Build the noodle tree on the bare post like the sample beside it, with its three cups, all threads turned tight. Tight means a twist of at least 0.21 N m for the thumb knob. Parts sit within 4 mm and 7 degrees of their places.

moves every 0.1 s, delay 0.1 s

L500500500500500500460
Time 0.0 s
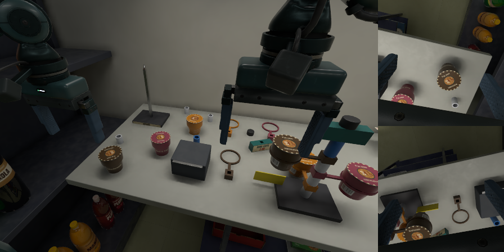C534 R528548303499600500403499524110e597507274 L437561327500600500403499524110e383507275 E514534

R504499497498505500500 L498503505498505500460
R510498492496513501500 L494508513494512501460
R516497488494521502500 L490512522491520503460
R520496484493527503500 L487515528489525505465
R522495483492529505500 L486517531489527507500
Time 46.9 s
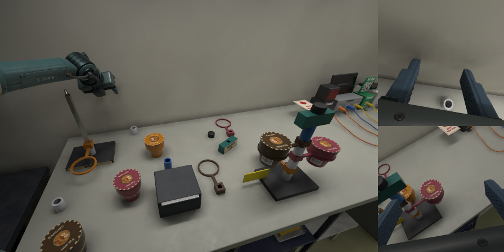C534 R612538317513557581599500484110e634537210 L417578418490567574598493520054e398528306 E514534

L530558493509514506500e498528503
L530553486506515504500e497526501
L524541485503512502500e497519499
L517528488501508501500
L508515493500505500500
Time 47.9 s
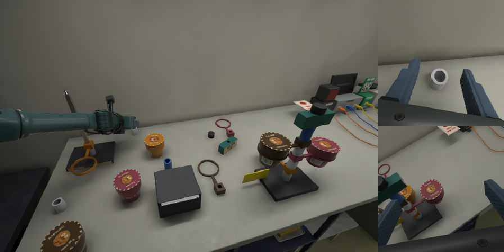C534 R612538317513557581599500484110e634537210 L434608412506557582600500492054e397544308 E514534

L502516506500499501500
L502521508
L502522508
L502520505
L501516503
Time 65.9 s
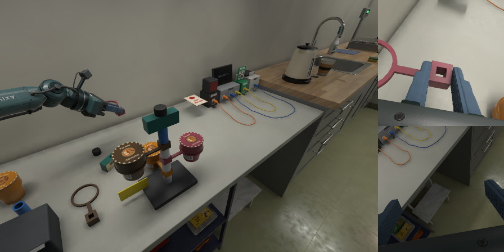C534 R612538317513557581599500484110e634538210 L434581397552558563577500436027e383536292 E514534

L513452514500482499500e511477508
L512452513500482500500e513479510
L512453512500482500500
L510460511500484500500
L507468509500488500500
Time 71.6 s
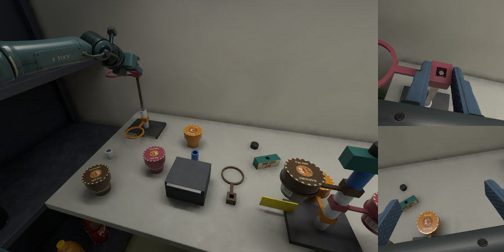C534 R612538317513557581599500484110e634538210 L447556423520556580597500475027e405523310 E514534

L498541500e500512504
L498545501e501515505
L498547501
L498546500e501523506
L498540500
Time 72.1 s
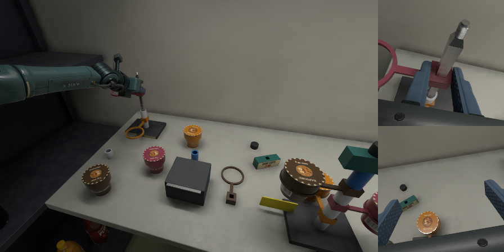C534 R612538317513557581599500484110e634538211 L447578423521556580597500475027e406530312 E514534

L498532501
L498522501
L498515500
L498508500
hold
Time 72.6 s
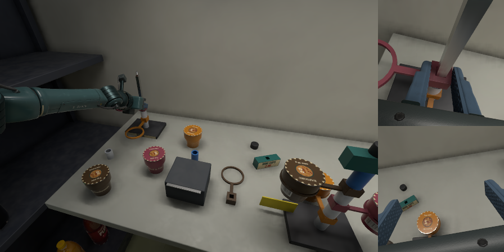C534 R612538317513557581599500484110e634538210 L447594423521556580597500475027e406538314 E514534

hold
L498501501499499500512
hold
L499500501500500500500
hold
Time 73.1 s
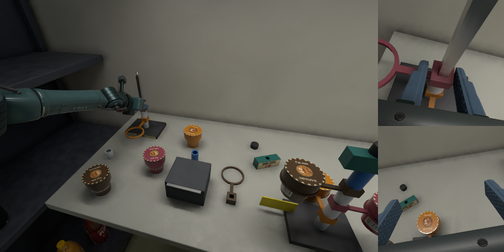C534 R612538317513557581599500484110e634538210 L447594423520556580597500476038e407539314 E514534

L500498498
L497494489
L494490479
L493487474
L494488475
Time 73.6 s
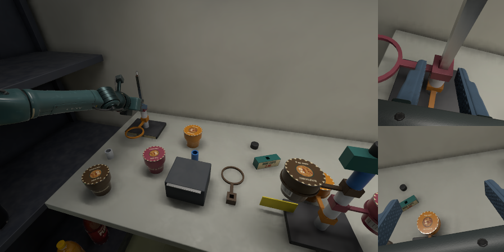C534 R612538317513557581599500484110e634538210 L446592418520556580597500475039e401538310 E514534

L497493485
hold
hold
hold
L500500500
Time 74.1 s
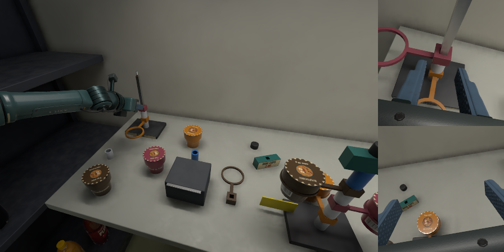C534 R612538317513557581599500484110e634538210 L444589411520556580597500475039e395537306 E514534

hold
L499493498500501500515
L496482493500503500500e492489491
L490473485500507500500
L485469477500511500500
L481480471500513501500
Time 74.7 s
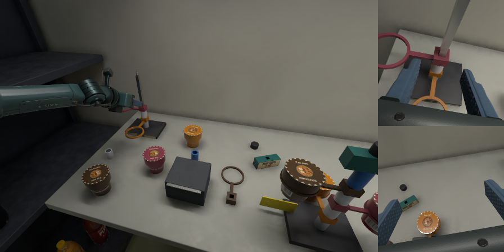C534 R612538317513557581599500484110e634538210 L442581408525556579595500470054e391533301 E514534

L479499467500515501500
L478517466500516500500
L480529469500515500500
L482535472500513500500
L483537473500513501500
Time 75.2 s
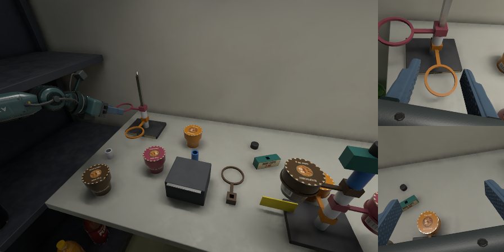C534 R612538317513557581599500484110e634538210 L431584391545557569584500446054e378540284 E514534

L482537473500513501500
L481537472500513500500
L483533475501511500500
L487527480501509501500
L491519486500507501500
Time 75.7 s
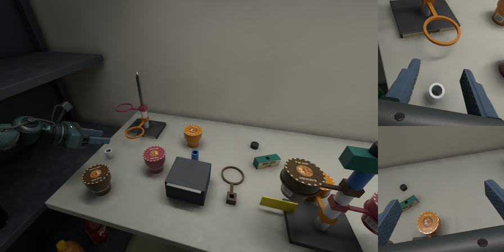C534 R612538317513557581599500484110e634538210 L421604376559557557570500428054e373546275 E514534

L497508494
hold
hold
hold
hold
L501500500
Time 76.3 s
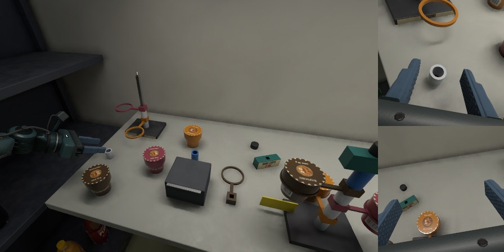C534 R612538317513557581599500484110e634538210 L419608372562557553565500424054e373546275 E514534

hold
hold
hold
L503509503
L507518506
L509522508
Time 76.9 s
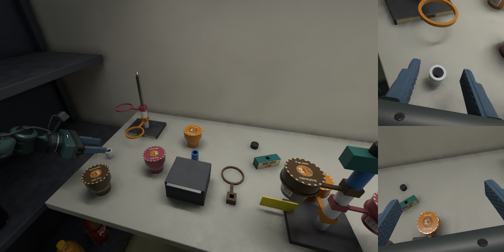C534 R612538317513557581599500484110e634538211 L420610372562557553565500424054e374546276 E514534

L508522508
L505521506
L503518503e506503512
L502510501
hold
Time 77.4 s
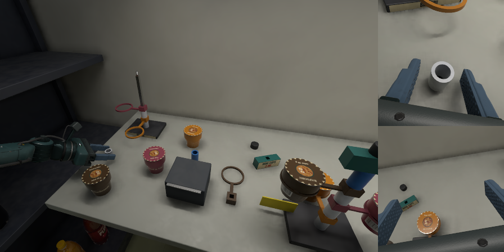C534 R612538317513557581599500484110e634538210 L423621376562557553565500424054e378549284 E514534

hold
hold
hold
L499500500500500499460
L499500500500500499460
L500500500500500500460
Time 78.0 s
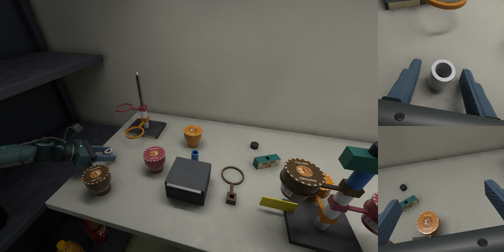C534 R612538317513557581599500484110e634538210 L423622376563557553565500424047e378549285 E514534

L501500500500500500460
L501500500500500500466
hold
L500497501
L501485501499499500500
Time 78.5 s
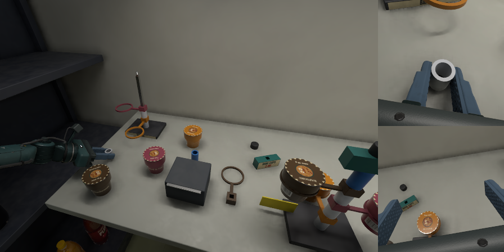C534 R612538317513557581599500484110e634538210 L423622376562557553565500424026e378549285 E514534

L503472503499498500500
L509463509500496500500
L515457516500492500500
L519456520499490500500
L521455522499488499500
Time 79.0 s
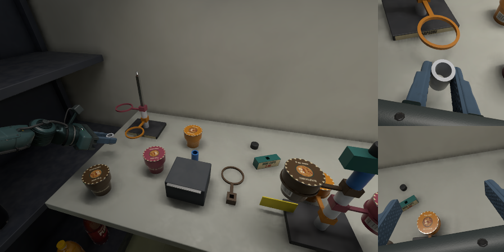C534 R612538317513557581599500484110e634538210 L428604381557557559572500430026e376545282 E514534

L521455522499488499500e507482511
L521454522500488500500e509484514
L521455523500487500500e511486516
L521455523500487500500e515485520
L521456523499488500500
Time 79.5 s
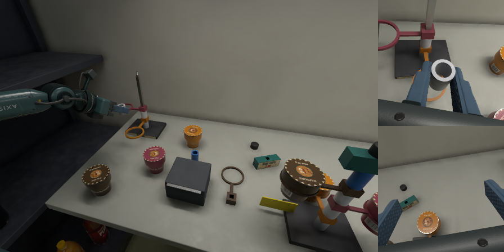C534 R612538317513557581599500484110e634538210 L440579394542557570586499449026e381536289 E514534

L520455523500487500500
L521455523500487500500
L523458524500486499500
L525463527499485500500
L527468529499484500500
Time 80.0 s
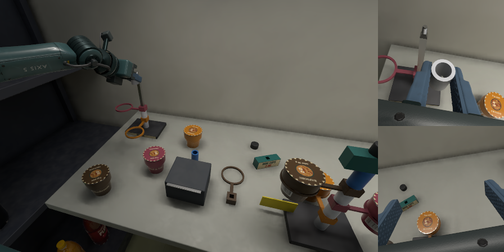C534 R612538317513557581599500484110e634538210 L452555407524557578596499471026e394524301 E514534

L526479527500485500500
L522489522500487500500e542486519
L512496513500492500500
hold
hold
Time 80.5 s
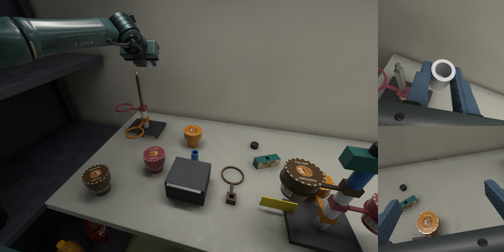C534 R612538317513557581599500484110e633537210 L462546418506558581600499493026e415515312 E514534

hold
hold
hold
L491501504
L481502509
L476503511501501500500
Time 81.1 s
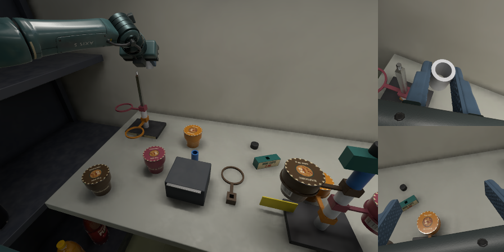C534 R612538317513557581599500484110e634538210 L461546419506558581600499493026e414515312 E514534

L475503511
L476501510
L480502509
L488507506
L496512502
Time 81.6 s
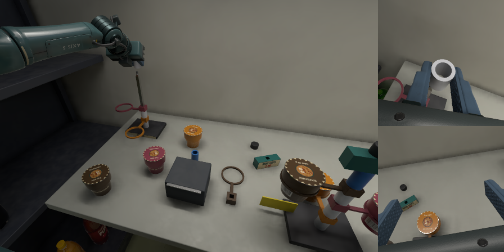C534 R612538317513557581599500484110e634538210 L448548424507557582600499492026e411519312 E514534

L500513500
L500514500
L500514500
L500512500
L500507500
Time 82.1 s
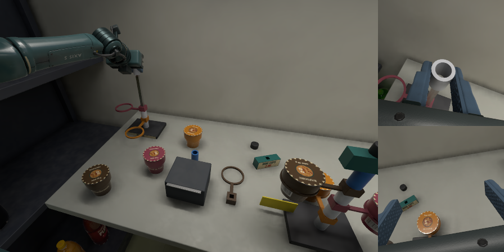C534 R612538317513557581599500484110e634538210 L447555425507557582600500492026e410522313 E514534

L500503500
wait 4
L499500501
hold
hold
L499510501
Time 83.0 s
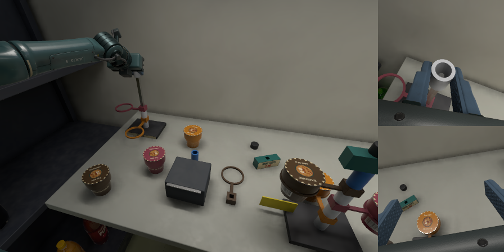C534 R612538317513557581599500484110e634538210 L447557425507557582600499492026e410523313 E514534

L499521501e500504501
L499534501
L498541501
L498547502
L498546502
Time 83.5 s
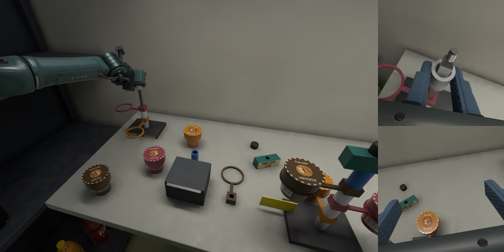C534 R612538317513557581599500484110e634538211 L447572425507557582600500491026e409527314 E514534

L498541501
L499532501
L499523501e503507502
L499515501
L499507501
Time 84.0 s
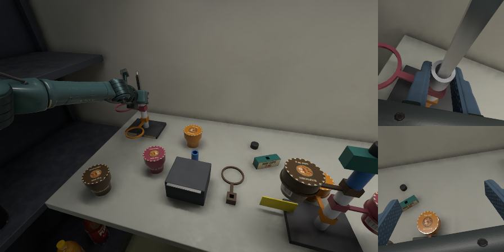C534 R612538317513557581599500484110e634538211 L447589425507557582600500491026e411535316 E514534

L499503501
hold
hold
L499503501499499500528
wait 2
L501499500
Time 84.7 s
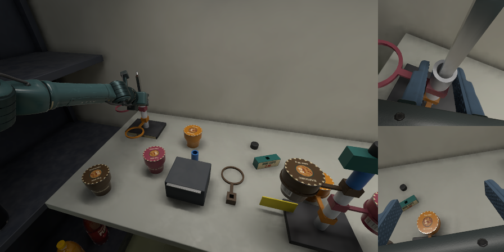C534 R612538317513557581599500484110e634538210 L447590425506558582600500492036e411535316 E514534

L501498500
hold
L500497494
L499492482
L497488475
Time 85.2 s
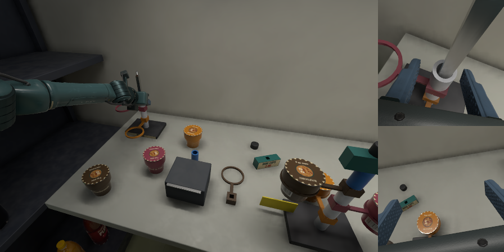C534 R612538317513557581599500484110e634538210 L447590424507558581600500492054e410535316 E514534

L498487473
L499491479
L499496491
hold
hold
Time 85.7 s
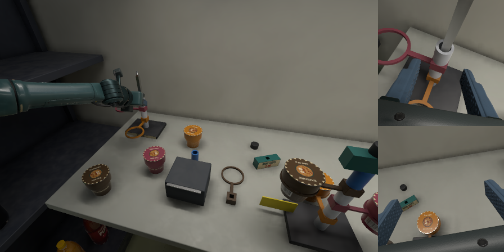C534 R612538317513557581599500484110e634538210 L446585413507557582600499492054e400532309 E514534

hold
L514500494500501501500e505496503
L529501487499502501500e508496505
L541500482498502501500e513496508
L546501478e516495509
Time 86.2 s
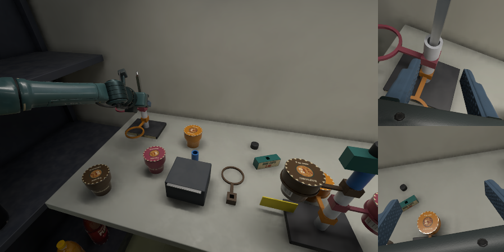C534 R612538317513557581599500484110e634538210 L452585411507558581600500491054e402531310 E514534

L549501476498502500500e518495510
L548501474498502500500e519496510
L546501472498502500500e520494509
L545501470498502500500
L544501467498502501500
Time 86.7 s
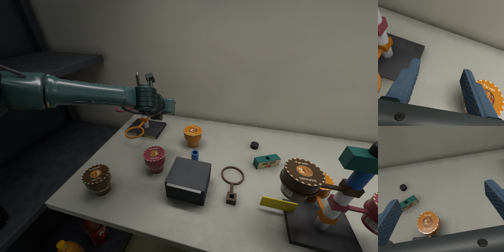C534 R612538317513557581599500484110e634538210 L478585397510560579599500488054e412529316 E514534

L542501465498503501500
L540501464498503500500e524494507
L539501462497502500500
L537501460497502501500
L534501458498502501500
